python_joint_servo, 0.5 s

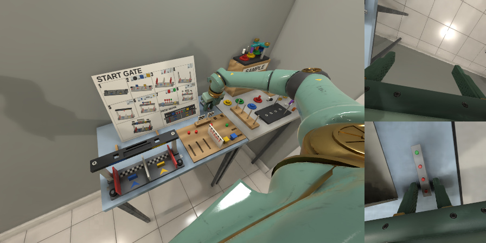R joints 75 68 -85 80 -120 70 5, 530 -496 19, 21 -3 -98, -16 -99 0, 30. L joints 141 58 -128 105 -102 100 -172, 474 338 249, 0 0 -100, 0 100 0, 110. Torso joints 279. Base. Camera 155 -46 532, 54 -39 -74, -58 -81 0
right.servo_j([1.317, 1.183, -1.484, 1.390, -2.100, 1.223, 0.079])
right.gripper.move(0.030)
left.servo_j([2.453, 1.018, -2.237, 1.833, -1.778, 1.746, -3.006])
left.gripper.move(0.110)
torso.move(0.279)
base.move(0.000, 0.000, 0.000)

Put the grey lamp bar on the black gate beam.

right.servo_j([1.329, 1.190, -1.483, 1.402, -2.105, 1.241, 0.076])
right.gripper.move(0.000)
